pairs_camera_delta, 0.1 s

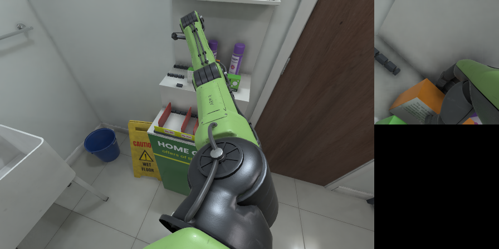R 72 -326 797, 20 70 68, 31 -71 63, 34, tips 15 22 124, 24 71 125, 6 71 125, -10 41 58. Base. Head -62 48. Camera 1440, 0 -67 -74

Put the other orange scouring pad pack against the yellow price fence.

position x=+0 y=-1 z=-1 grip=-14 thumb thumb_x=+2 thumb_y=+19 thumb_z=-5 index index_x=-1 index_y=-11 index_z=-2 middle middle_x=+0 middle_y=-10 middle_z=-3 ring ring_x=+0 ring_y=+1 ring_z=-1 | base forward=+0 left=+0 turn_left=+0.0 | head pan=+0.1 tilt=+0.0
